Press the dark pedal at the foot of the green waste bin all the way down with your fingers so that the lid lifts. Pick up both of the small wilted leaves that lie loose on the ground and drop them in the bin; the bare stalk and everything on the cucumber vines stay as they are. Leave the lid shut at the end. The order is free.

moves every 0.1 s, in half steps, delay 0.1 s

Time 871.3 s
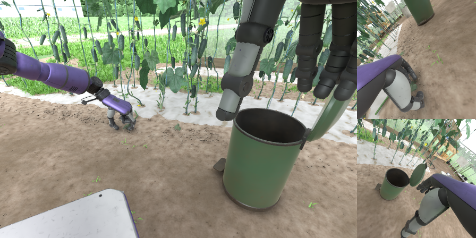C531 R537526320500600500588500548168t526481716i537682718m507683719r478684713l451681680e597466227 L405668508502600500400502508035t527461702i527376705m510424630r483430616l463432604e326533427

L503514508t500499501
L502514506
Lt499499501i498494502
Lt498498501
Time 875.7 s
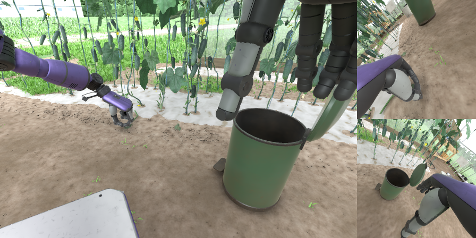C531 R537526320500600500588500548168t526481716i537682718m507683719r478684713l451681680e597466228 L406661510500600501400500507000t529431696i532408698m511422613r482428602l462428592e321527429

L499468498i500501499m500501504r500500503l500501503
Lm500500503r500500502
L499504498m500500502
Lm500500502r500500501
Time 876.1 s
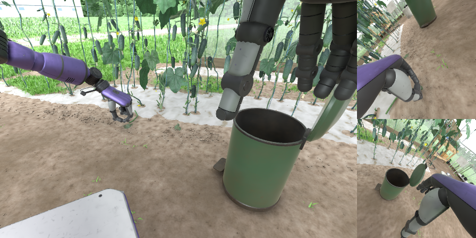C531 R537526320500600500588500548168t526481716i537682718m507683719r478684713l451681680e597466228 L405656510500600500400500507000t529431695i532408698m511423617r483428605l462429595e319524429

hold
L501498497t500505500i499494502m500500504r500500503l501501502
Lt497517506i497480506m499500508r500501503l500500503
Lt498524509i496478506m499500509r500501503l499499505
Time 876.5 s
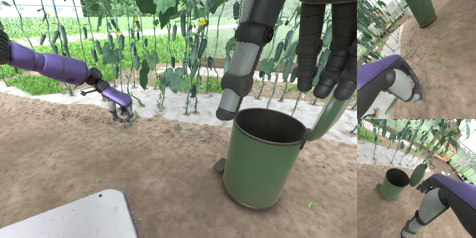C531 R537526320500600500588500548168t526481716i537682718m507683719r478684713l451681680e597466227 L406656510501600500400501507000t529434696i531403699m512424621r483428607l462430597e319524429

Lt499516506i496478504m500501506r500500504l500500503
Lt500512501i498487501m500500504r500500504l500500503
Lt499510500r500500504l501501502
Lr499500504
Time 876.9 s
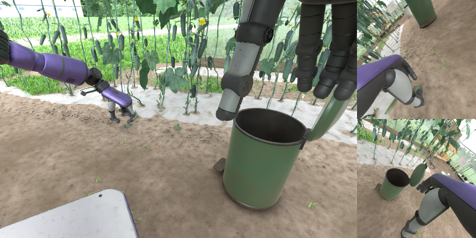C531 R537526320500600500588500548168t526481716i537682718m507683719r478684713l451681680e597466227 L406656510501600500400501507028t527455703i527378705m511424629r483429611l461429601e319524429

Lr499501503l501501501
Lt500500499i500501500r500501502l501501501
Lt501497499l501501501
Ll501501501
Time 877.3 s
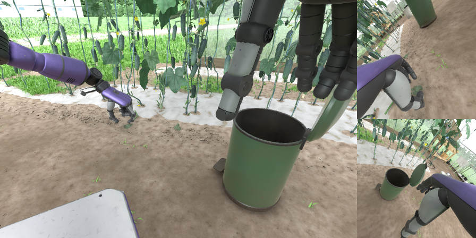C531 R537526320500600500588500548168t526481716i537682718m507683719r478684713l451681680e597466227 L406656510501600500400501507035t527462703i527377705m511424630r483430616l462431603e319524429

hold
L499500498
L499510498500504500500
L500524500500506500500
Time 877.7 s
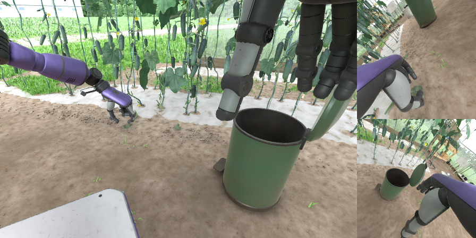C531 R537526320500600500588500548168t526481716i537682718m507683719r478684713l451681680e597466227 L406657510501600500400501509033t527459703i527377705m511424630r483430616l463432604e320525429

L500534500500508500500
L502536499500508500500
L502536499502506499500
L500534500
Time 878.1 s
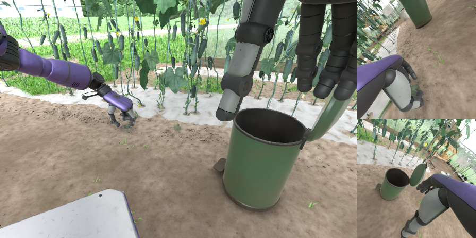C531 R537526320500600500588500548168t526481716i537682718m507683719r478684713l451681680e597466227 L406665510502600499401502515033t527459703i527377705m511424630r483430616l463432604e328532430

L499528498
L500518500
L499514498501500502500t499500501
hold
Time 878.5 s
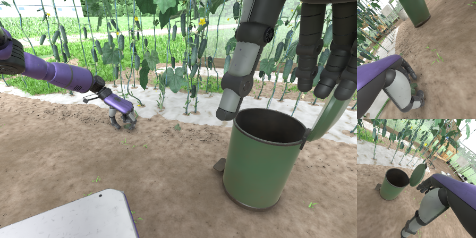C531 R537526320500600500588500548168t526481716i537682718m507683719r478684713l451681680e597466227 L406668510501600500401501515033t529460702i528377704m511424630r483430616l463432604e330534430

L498514497t498499502
Lt497498501i499499501
Lt499496499i501504494
Lt500493493
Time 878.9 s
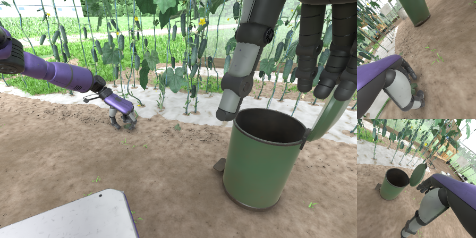C531 R537526320500600500588500548168t526481716i537682718m507683719r478684713l451681680e597466227 L406668510500600500401500515032t528460702i528379702m511424630r483430616l463432604e329533430

Li501504495
Li501504499
Li501505500
Lt501499500
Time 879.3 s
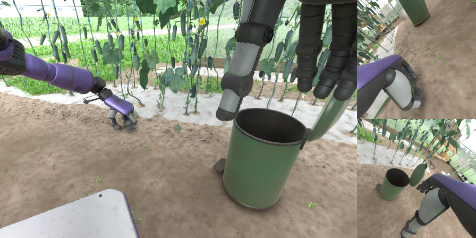C531 R537526320500600500588500548168t526481716i537682718m507683719r478684713l451681680e597466228 L406670510501600500401501515024t528454696i529384698m511424630r483430616l463432604e331535430

Lt500498500i500505500
Lt500497500i500505500
Lt500497500i500505500
Lt501496500i501505500
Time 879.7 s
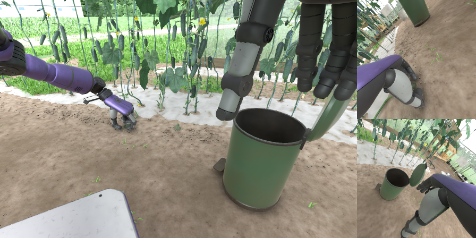C531 R537526320500600500588500548168t526481716i537682718m507683719r478684713l451681680e597466228 L406670510501600500401501515019t529451696i530388698m511424630r483430616l463432604e331535430

Lt501494500i501505500
Li500505500
Lt500496500i500505500
Li500505500
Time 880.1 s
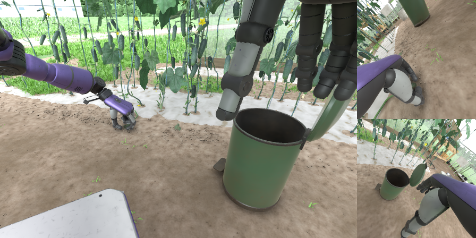C531 R537526320500600500588500548168t526481716i537682718m507683719r478684713l451681680e597466227 L406670510501600500401501515011t530445696i530393698m511424630r483430616l463432604e331535430

Lt500497500i501505500
Lt500497500i501506500
Lt500496500
Lt500496500i500505500
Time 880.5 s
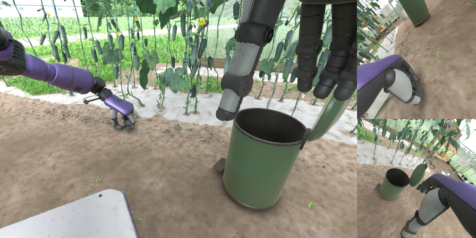C531 R537526320500600500588500548168t526481716i537682718m507683719r478684713l451681680e597466227 L406670510501600500401501515004t529441696i531398698m511424630r483430616l463432604e331535430

Lt500496500i501505500m499500500
Lt500496500i501506500
Lt500496500i501506500
Lt500496500i501506500
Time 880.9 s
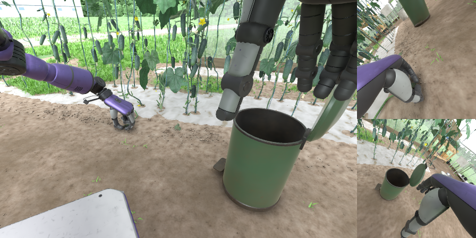C531 R537526320500600500588500548168t526481716i537682718m507683719r478684713l451681680e597466227 L406670510501600500401501515000t529436696i532403699m510424630r483430616l463432604e331535430

Lt500496500
Lt500496500
Lt500495500
L497498499t500495500
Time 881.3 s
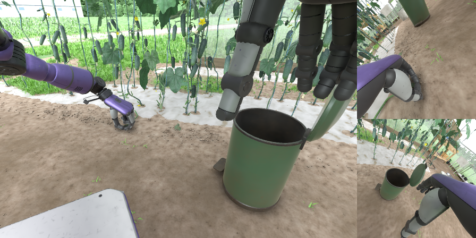C531 R537526320500600500588500548168t526481716i537682718m507683719r478684713l451681680e597466227 L406670510501600500401501515000t530431696i533407699m510424630r483430616l463432604e331535430

Lt500499499i500502499r500500499
L499492498t500498498i500504498m500499496r500499496l501500498
L500486500m500500495r500500495l501499496
L500480500i500503499m500500494r500500495l501499496
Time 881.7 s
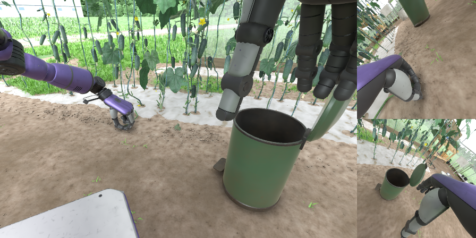C531 R537526320500600500588500548168t526481716i537682718m507683719r478684713l451681680e597466228 L406668510501600500401501515000t529430695i533408698m510424626r483430613l463431601e329534430

L499476498m500500495r500499495l500499496
L500470500m500499496l500499497e490482511
L498462501m500500497r499498497l500499498
L499454498i500502499m500500498
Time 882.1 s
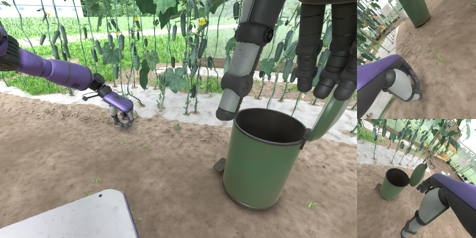C531 R537526320500600500588500548168t526481716i537682718m507683719r478684713l451681680e597467228 L406662510500600501401500515000t529431695i533408698m510423621r483429607l462430597e324529430

L500450500t500498499l501500499
L500466500r500500499
hold
Li500501499
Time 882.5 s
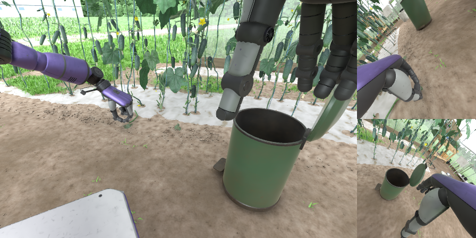C531 R537526320500600500588500548168t526481716i537682718m507683719r478684713l451681680e597467228 L406655510501600501401500515000t529431695i533408698m511423620r483428606l463430596e320525431

Lt500498499
L500494504t500499499
L497482521t500505500i500494500m499500502r500500502l501501502
L495468541t500516500i499484500m499500504r500500503l501502504
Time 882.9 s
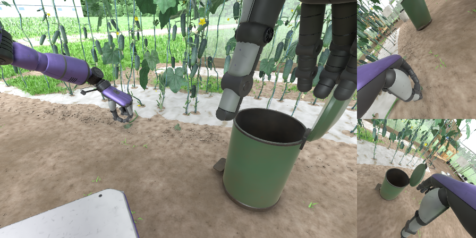C531 R537526320500600500588500548168t526481716i537682718m507683719r478684713l451681680e597467228 L406654512501600500401501515000t529432695i533407698m510423620r483428607l463430597e321525432

L495454555t499524503i497476500m499498506r500500503l500502507
L494454561499500503500t499518500i498483500m500500504r500500504l500502504
L495462553i498488500m500500504r500500504l500500503e536480539
L497470540t500503500m500500503r500500504l501499502
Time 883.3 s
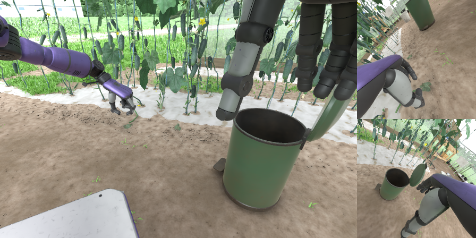C531 R537526320500600500588500548168t526481716i537682718m507683719r478684713l451681680e597466228 L405645524501600500401501515026t528455696i530382698m510423626r483429612l462432603e327521439

L498482520t501501500i499497500m500500503r500501503
Lm501501502
L499500498t500499500i499500500
hold
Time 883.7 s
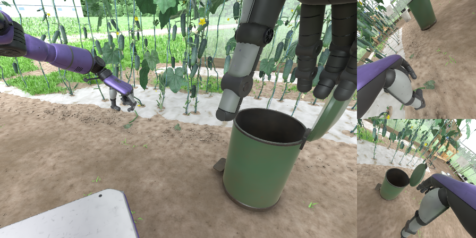C531 R537526320500600500588500548168t526481716i537682718m507683719r478684713l451681680e597466228 L404643527500600499401500515028t529456696i529379698m511424629r483430615l463431604e328519441

L499500498
L503510493502508499500
L505524490500518500500
L507534489500524500500
